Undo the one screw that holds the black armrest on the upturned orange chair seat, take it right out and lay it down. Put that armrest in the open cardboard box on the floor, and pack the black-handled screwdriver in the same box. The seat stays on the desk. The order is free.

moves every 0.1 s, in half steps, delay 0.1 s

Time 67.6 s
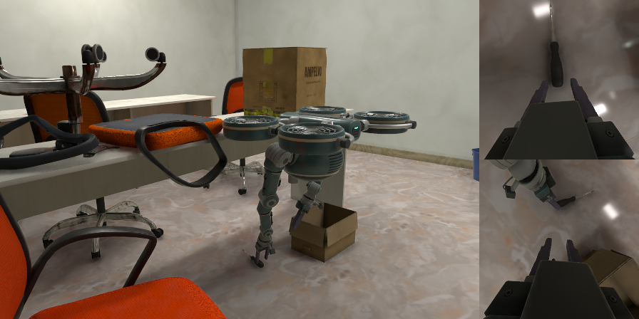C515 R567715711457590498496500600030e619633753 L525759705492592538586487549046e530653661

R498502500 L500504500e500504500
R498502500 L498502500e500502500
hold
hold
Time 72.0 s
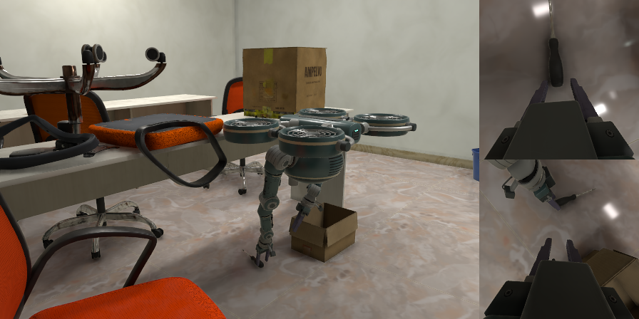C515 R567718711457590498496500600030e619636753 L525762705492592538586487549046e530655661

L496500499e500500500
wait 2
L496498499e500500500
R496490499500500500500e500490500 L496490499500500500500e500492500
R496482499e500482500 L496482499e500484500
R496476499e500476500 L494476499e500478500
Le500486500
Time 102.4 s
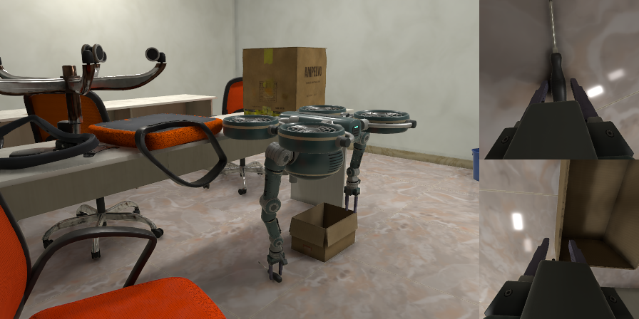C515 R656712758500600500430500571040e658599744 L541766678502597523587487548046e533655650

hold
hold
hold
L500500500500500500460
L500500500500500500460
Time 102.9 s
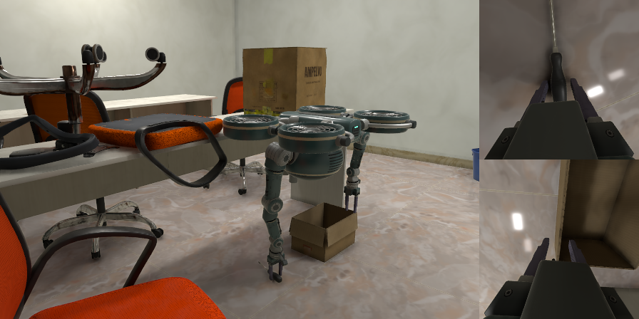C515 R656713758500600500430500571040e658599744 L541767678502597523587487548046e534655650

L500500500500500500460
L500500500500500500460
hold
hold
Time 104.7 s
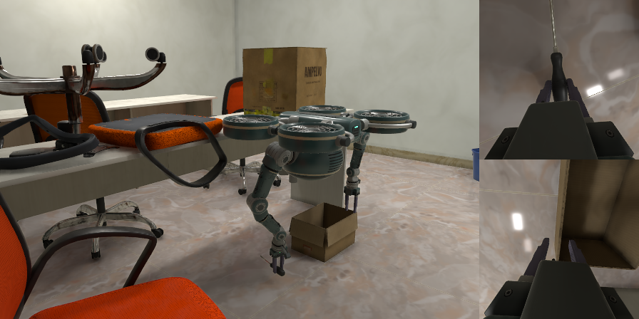C515 R656712758500600500430500571040e658599744 L544755674502597523587487548031e516652642

hold
hold
hold
L502500500500508502500
L502500498500514502500
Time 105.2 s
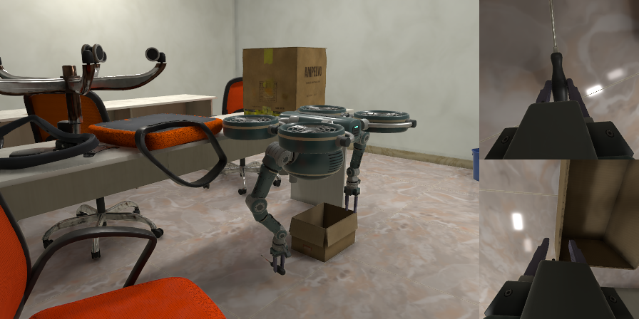C515 R656712758500600500430500571040e658599744 L545754674502597523587487548031e515652642

L500498496500522502500
L500498496500526502500
L500498496500528504500
L500500496500528504500
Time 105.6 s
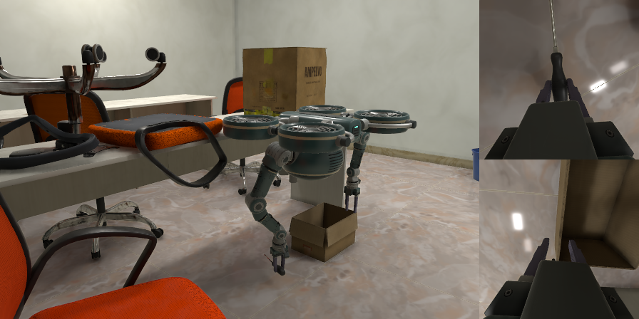C515 R656713758500600500430500571040e658599744 L545754673504597523594489534031e514651643

L502500496500528504500
L502498496500528504500
L502498496500528504500
L500498494498530504500
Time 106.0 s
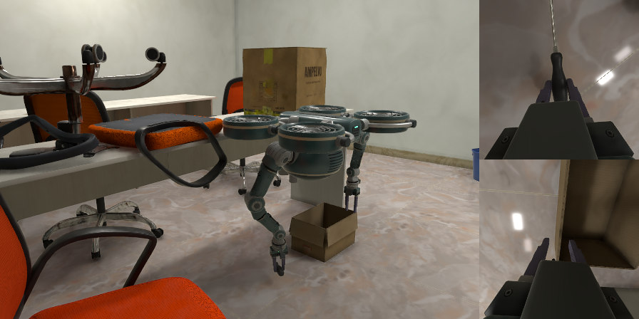C515 R656712758500600500430500571040e658599744 L545754672505598522599492515031e513650645

L500498496498530504500
L500498496500528504500
L502500496500528504500e498500500
L502500494500528504500
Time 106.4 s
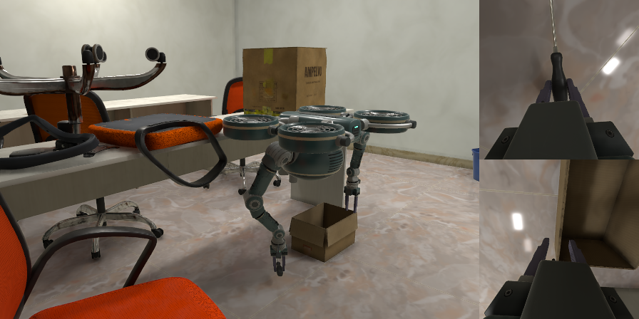C515 R656712758500600500430500571040e658599744 L545754672506598520600494495031e512650647

L502498492500528504500e498500494
L500498494500528504500e498500494
L500500494498528504500
L500500496500528504500e498500502
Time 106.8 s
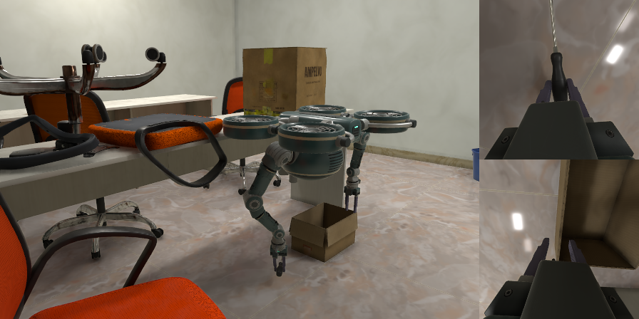C515 R656712758500600500430500571040e658599744 L546754670508598518597497476031e512650646

L500498498500528504500
L500498496500526504500e498500500
L500498496500522504500
L500500496500516502500
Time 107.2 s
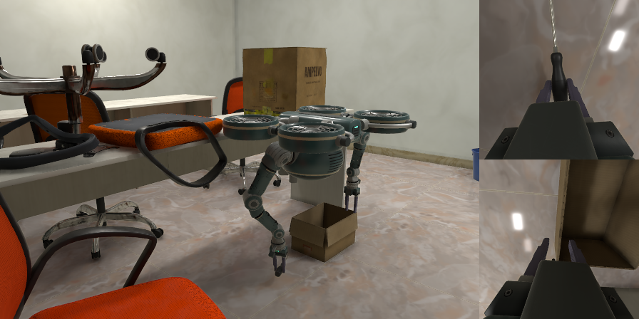C515 R656712758500600500430500571040e658599744 L546754670508598516591500458030e511649646

hold
hold
hold
hold
L500498500
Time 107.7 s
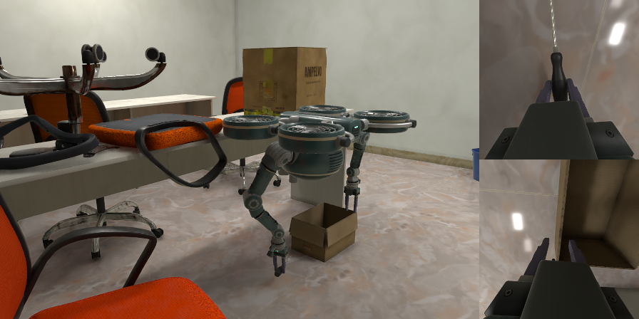C515 R656712758500600500430500571040e658599744 L546754669508598516588500453030e511649647

R500496500 L500494500
R500488500e500488500 L500488500e500490496
R500478500e500478500 L500478500e502480496
R500470500e498468502 L500470500e504468498
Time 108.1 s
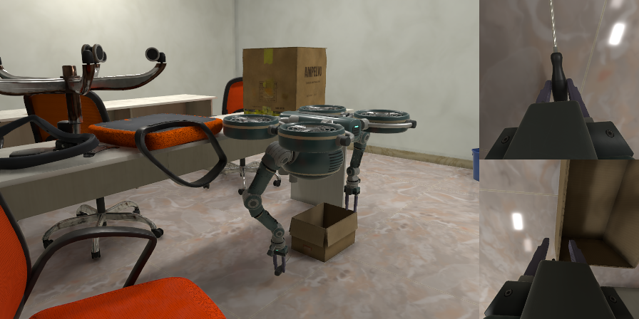C515 R656710758500600500430500571040e658596744 L546751669508598516588500453030e511647646

R500462500e498462502 L500462500e502460500
R500454500e500454500 L500454500e500456500
R498446500e502448496 L500446500e494452498
R500444500e504444496 L500442500e490450498
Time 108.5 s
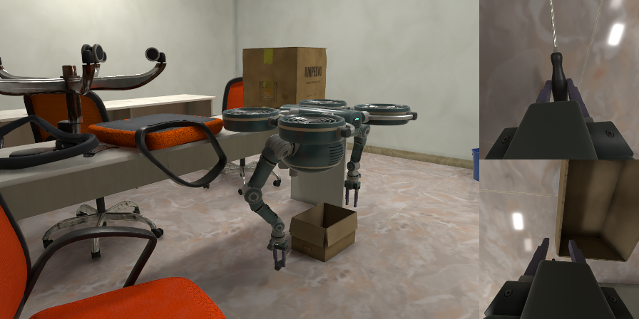C515 R656701758500600500430500571040e658587744 L546742669508598516588500453030e511639646

R498448500e502448498 L500446500e494452498
R500456500e500456500 L498454500e500456500
R500458500e500456500 L500458500e502456500
R500456500e500456500 L500456500e502456500
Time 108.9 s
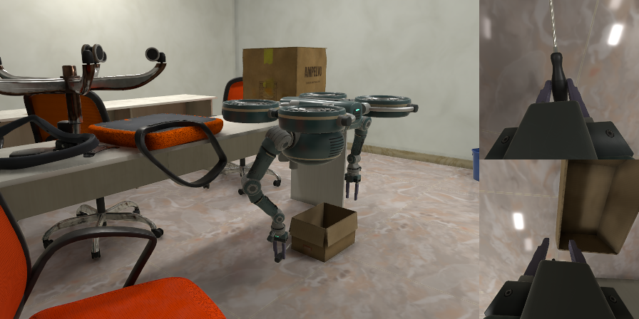C515 R656691758500600500430500571040e659578744 L546732669508598516588500453030e510629646

R500454500e500454500 L500454500e500454500
R500452500e500452500 L500452500e498452500
R500454500e500454500 L500454500e500454500
R500454500e500454500 L500452500e500454500
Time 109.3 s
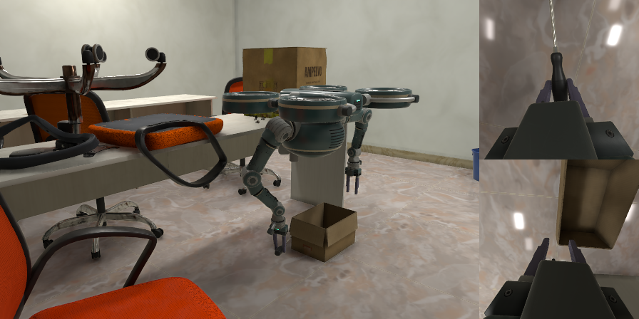C515 R656682758500600500430500571040e659568744 L546723669508598516588500453030e510620646

R500456500e500456500 L500454500e502454500
R500454500e500454500 L500454500e500454500
R500456500e500454500 L500456500e500456500
R500456498e500456502 L500456500e500456500
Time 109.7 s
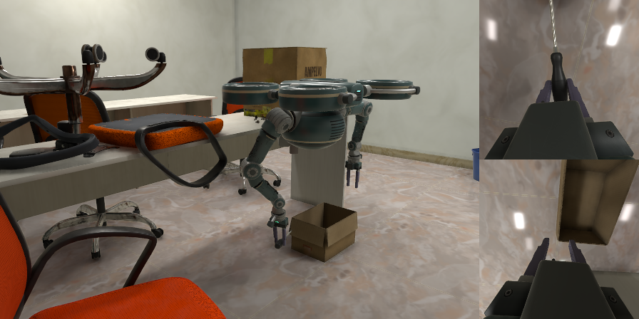C515 R656673758500600500430500571040e659559744 L546714669508598516588500453030e510611646

R500456500e500454500 L498454500e500454500
R498452500e500452500 L500452500e500454500
R500454502e500454500 L500454500e500454500
R500456500e500456500 L500456500e500456500
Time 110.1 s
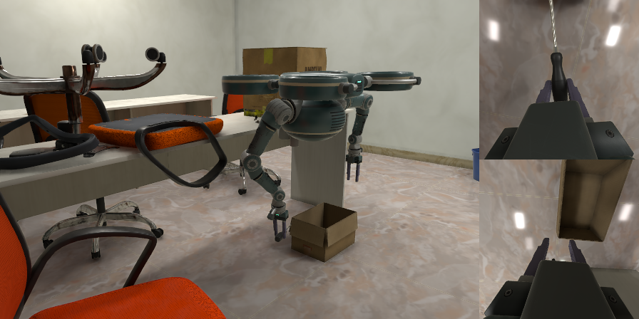C515 R656664758500600500430500571040e659550744 L546705669508598516588500453030e510602646

R500456500e500456500 L500454500e500456500
R500454498e500454500 L500454500e500454500
R500454500e500454500 L500454500e500454500
R500454500e500454500 L500454500e500454500
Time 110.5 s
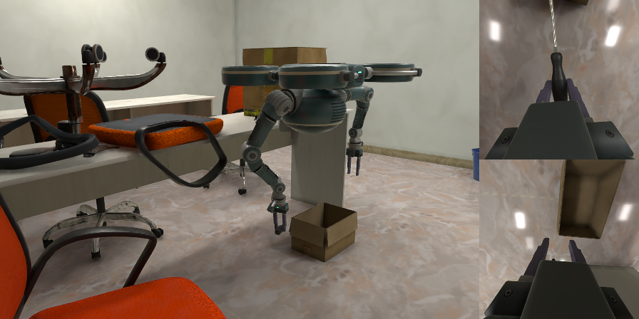C515 R656655758500600500430500571040e659541744 L546696669508598516588500453030e510593646

R500456500e500456500 L500454500e500454500
R500456500e500456500 L500454500e500454500
R498456500e500456502 L500454500e502456500
R500456500e498456502 L500456500e502456500
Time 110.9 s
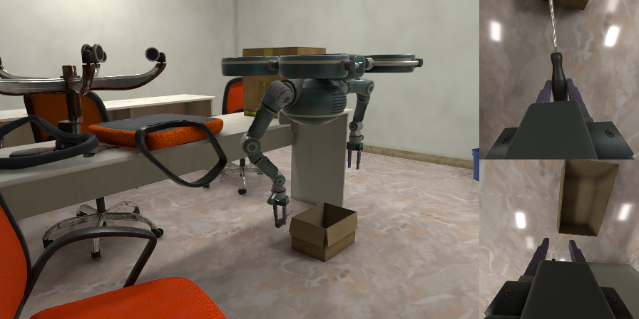C515 R656646758500600500430500571040e659532744 L546687669508598516588500453030e510583646

R500460500e498460502 L500460500e506458500
R500468500e496466504 L500468500e510462502
R498478500e496476504 L500476500e508472502
R500486498 L500486500e504484502
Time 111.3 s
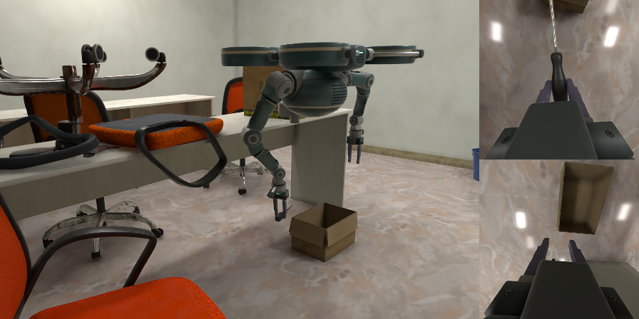C515 R656639758500600500430500571040e658525744 L546680670508598516588500453030e511576646

Le500496500
hold
hold
hold
hold
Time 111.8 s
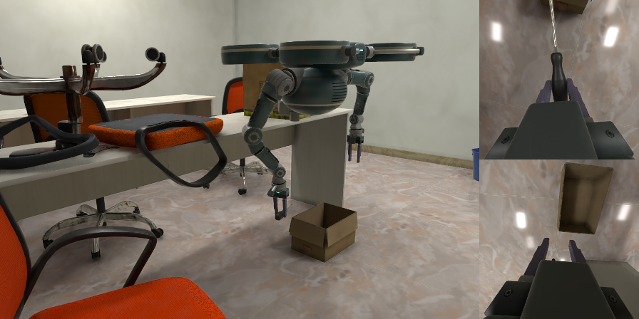C515 R656638758500600500430500571040e658524744 L546680669508598516588500453030e512575646

R500496502 L500494500
R500490500e500490500 L500488500e498490500
R500480500e500480500 L500480500e500480500
R500472500e500472500 L500472500e502470500
R500464500e500464500 L500462500e502464500
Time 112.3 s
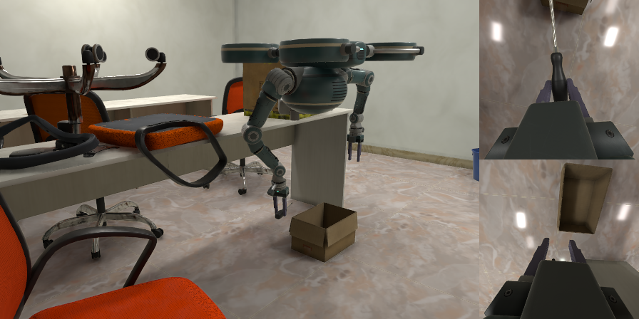C515 R656636758500600500430500571040e658521744 L546677669508598516588500453030e511572646

R500456500e500456500 L500454500e500456500
R500448500e502448498 L500446500e496450500
R500440500e504442496 L500440500e492448498
R500442500e502444498 L500442500e492448498
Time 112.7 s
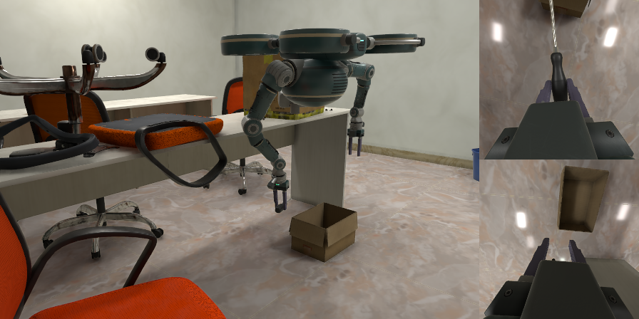C515 R656626758500600500430500571040e658511744 L546667669508598516588500453030e510562646

R500448498e502448498 L500446500e496452500
R500452500e500452500 L498452500e498454500
R498456502e500456500 L498456500e502456500
R500456500e498456502 L500456500e502456500
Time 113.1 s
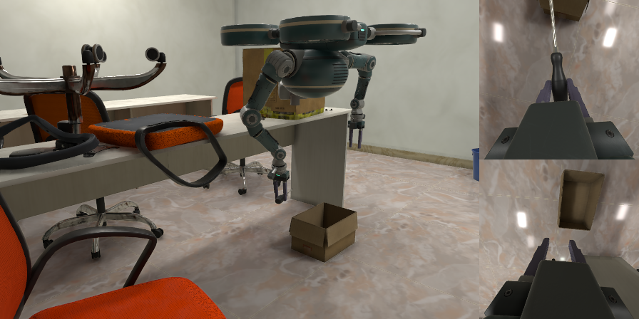C515 R656616758500600500430500571040e659501744 L546657669508598516588500453030e510553646

R498456500e500454500 L502454500e500456500
R502454498e500454500 L500454500e500456500
R500456500e500456500 L498456500e502456500
R500456500e500454500 L500454500e502454500
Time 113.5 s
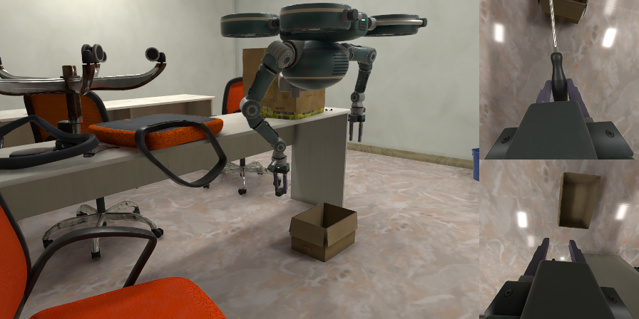C515 R656607758500600500430500571040e659492744 L546648669508598516588500453030e510544646

R498452502e500452500 L500452500e500452500
R500450500e500450500 L500450500e498452500
R500452500e500452500 L500452500e500454500
R500454500e500454500 L500454500e500454500
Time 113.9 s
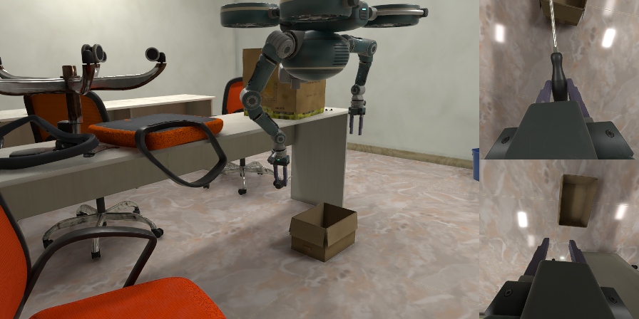C515 R656597758500600500430500571040e659482744 L546638669508598516588500453030e510534646

R500454500e500454500 L500452500e500454500
R500452500e500452500 L500452500e500454500
R500456500e500456500 L500456500e502454500
R500454500e500454500 L500454500e500454500
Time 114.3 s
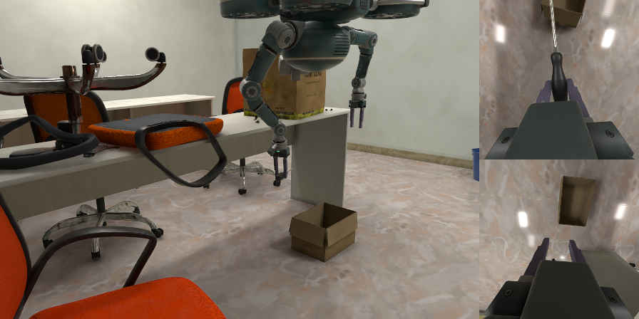C515 R656588758500600500430500571040e659473744 L546629669508598516588500453030e510525646

R500456500e500454500 L500454500e500454500
R500452500e500452500 L498452500e498452500
R500454500e500454500 L500454500e500454500
R500456500e500454500 L500454500e500456500
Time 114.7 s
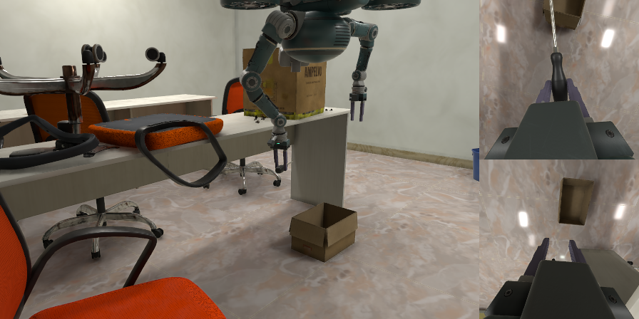C515 R656579758500600500430500571040e659464744 L546620669508598516588500453030e510516646

R500456500e500456500 L500456500e500456500
R500456500e500456500 L500456500e500456500
R500458500e500456500 L500456500e502456500
R500462500e498460504 L500460500e506456502
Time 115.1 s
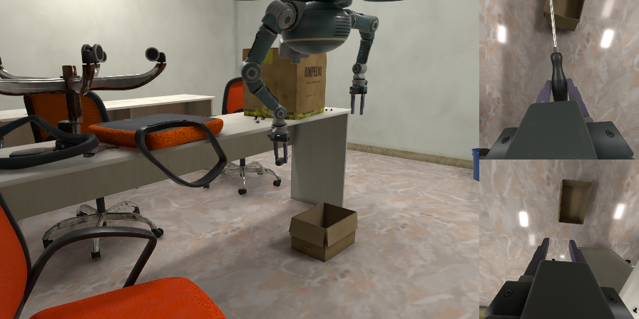C515 R656570758500600500430500571040e659455744 L546611669508598516588500453030e510507646

R498470500e496468506 L500468500e510462502
R500480500e496478504 L500478500e508476502
R500488500 L500488500e504488500
Le500498500
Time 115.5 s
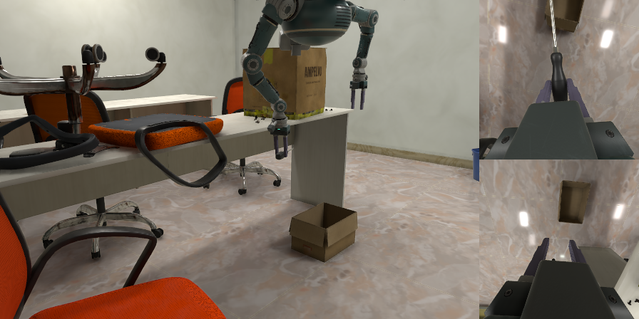C515 R656565758500600500430500571040e658451745 L546606669508598516588500453030e512501646

hold
hold
E507500
E528499
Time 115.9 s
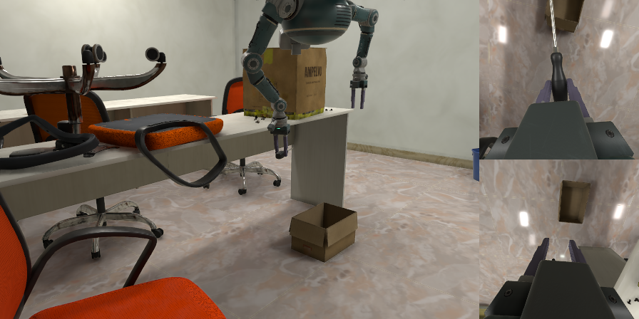C515 R656564758500600500430500571040e658450744 L546605669508598516588500453030e511501646

E560498
E595497
E625496
E643496
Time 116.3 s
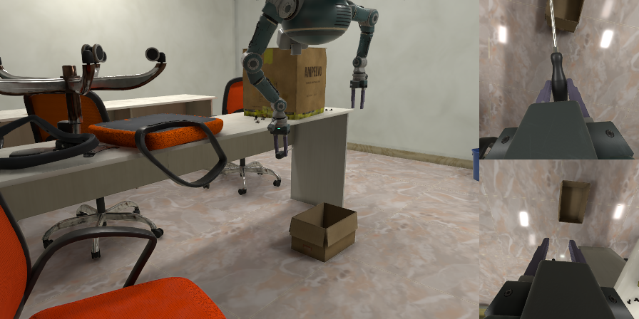C515 R656564758500600500430500571040e658450744 L546605669508598516588500453030e511501646

E648495
E639496
E618496
E585497
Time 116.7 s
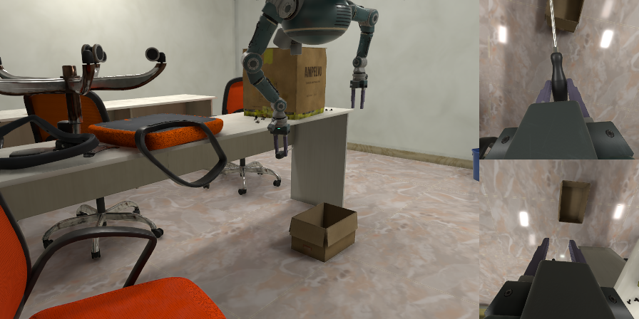C515 R656564758500600500430500571040e658450744 L546605669508598516588500453030e511501646

hold
hold
hold
hold
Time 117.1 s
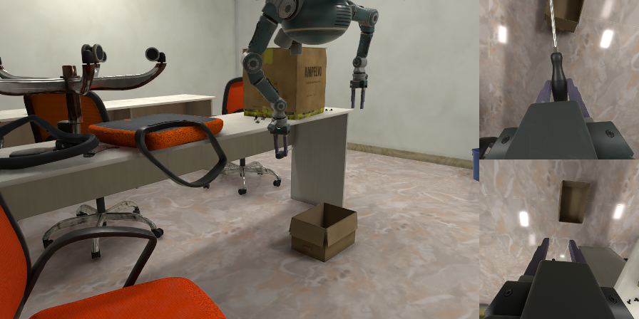C515 R656564758500600500430500571040e658450744 L546605669508598516588500453030e511501646

hold
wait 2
R479498495499502503500 L491480509498508501500e480490501
R454494489496506506500 L480462519498514501500e462478503
R423490484495510507500 L468442529500522500500e446466509
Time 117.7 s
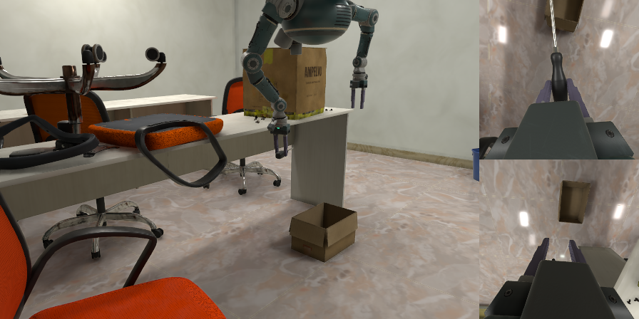C515 R654564757499600500430500572040e658450744 L545603670508598515587500450030e508499647

R405488480493512508500 L462434532500524500500e442458509
R395486476492514511500 L461430535500526500500
R387486474491516513500 L461428535500526500500e446450513
R387484474490516512500 L462430536503526501500e453452510
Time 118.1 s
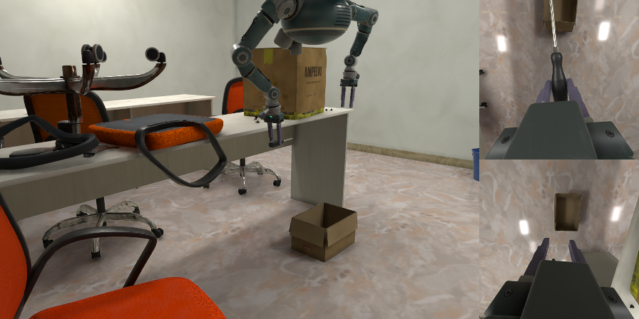C515 R635561753493600495437499577040e657451745 L538590677511599513577500437030e497490649

R387486473492514511500 L463432538506524504500
R386486476492514511500 L462436545512522507500
R385486479492514511500 L466442548517520512500
R385484483493514512500 L470454548522516514500
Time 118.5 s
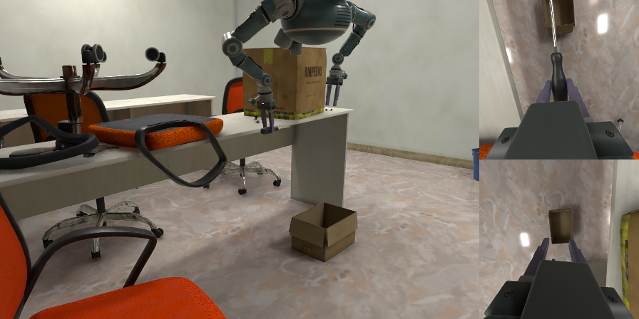C515 R613559749485598491445500583040e653456748 L530577685510598517566506425030e489481650

R385484488493514512500 L476462545525512514500
R386486491495514512500 L477466543526510512500
R386486494495512509500 L477466543526510512500
R384486495495512509500 L477466543527510514500
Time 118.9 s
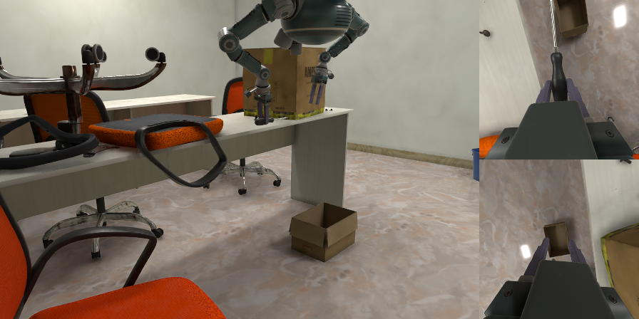C515 R590556746477597488453499588040e645464753 L525569694503594533558525422030e487479647

R385484497496512511500e438534524 L477466545527508514500
R386486496496512511500 L476468545525510514500
R385484497496512511500 L471470550525510514500
R386486496495512512500 L465474560524512513500
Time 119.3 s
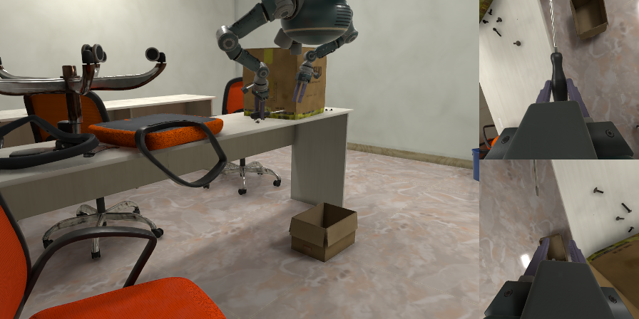C515 R567553745470595488460499592040e632471757 L520563703497587549549544425030e487478645

R386484496495512512500 L458480568521514512500
R385488497495512509500 L454488574520516513500e498490523
R385490497497512508488 L450494576517516512500
R393496499499508507500 L450498576514516511500
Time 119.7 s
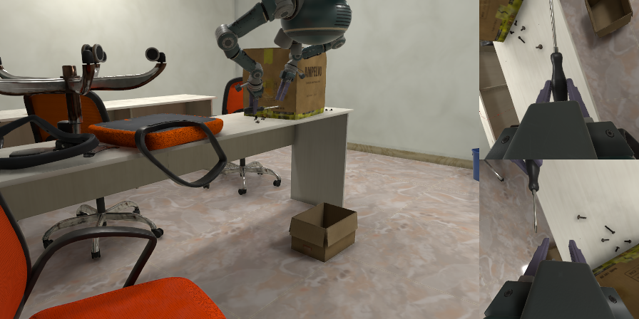C515 R544550745463592487468500595040e616477757 L512559716495579561538558428030e486476648

R406502500498506505500 L450500574512514510500
R427506501 L451500573512514510500
R449506501 L452498570512514510500
R474504502 L462498559511512508500
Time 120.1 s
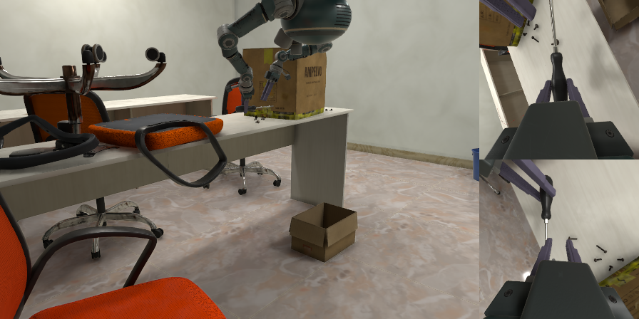C515 R526550744460591487471501596028e603480755 L502560731497573568526566430030e488477655

L470500544510508506500
L486500521
L494500505
L499498503500500500500
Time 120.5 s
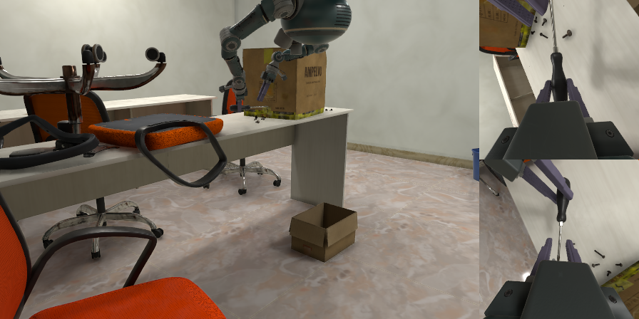C515 R524551745460591488471500596028e602480754 L497559739498570572520571432030e490479657

L500500500
hold
R509498496
R526494489e528506502
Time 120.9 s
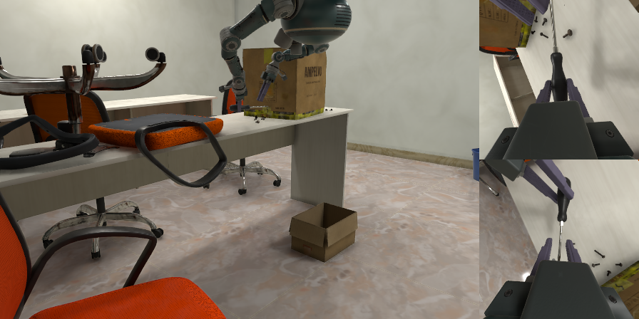C515 R524551745459591488471500596028e602480755 L497560739498570572520570432030e490479657

R548490479e555522493
R567486469e579538479
R582482462e593542467
R591480462e598534463
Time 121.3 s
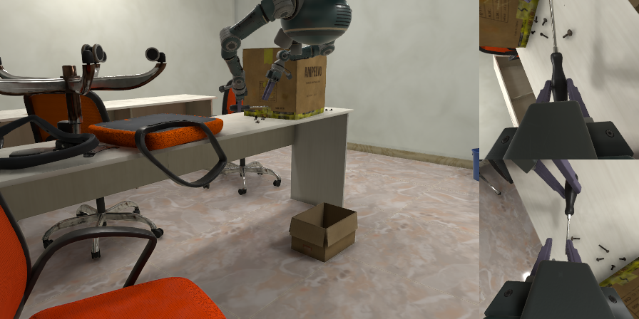C515 R534548740459591488471500596028e616486751 L497559739498570572520570432030e490479657

R591480462e594522460
R585482465e584510463
R570484470e568500471
R549488478e548496479
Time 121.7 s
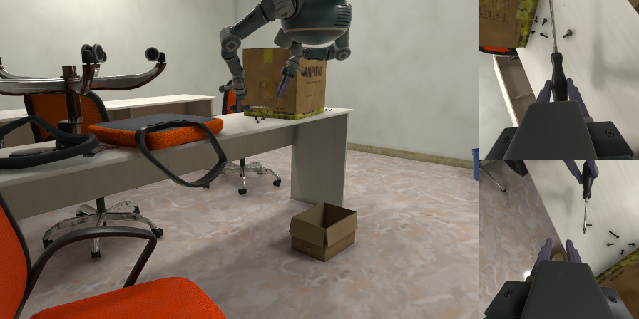C515 R552544733459591488471500596028e633489744 L497560739498570572520570432030e490479657

R529492486e529496486
hold
R504500498
hold
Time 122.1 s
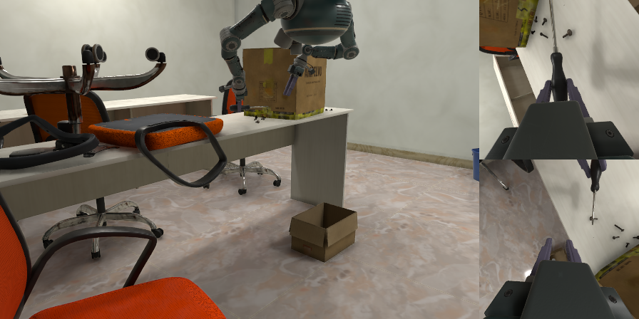C515 R557543730459591488471500596028e637488743 L497560739498570572520570432030e490479657

hold
R499500498
R496500496499498503500
R489496487496496506500
R482492478492492511500
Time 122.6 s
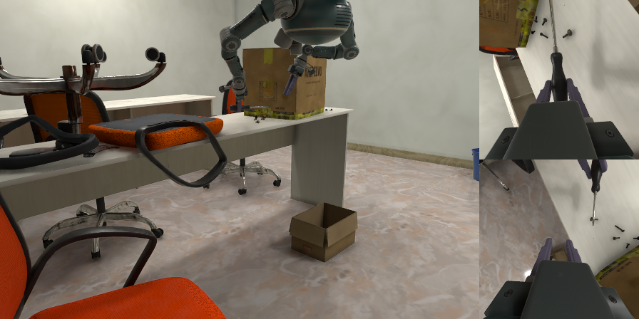C515 R556543729458590486470500595028e637488742 L497560739498570572520570432030e490479657

R475486468487490515500
R468480462484490521500e501500502
R463472456481488525500e501498502
R456464452479488530500e501498502
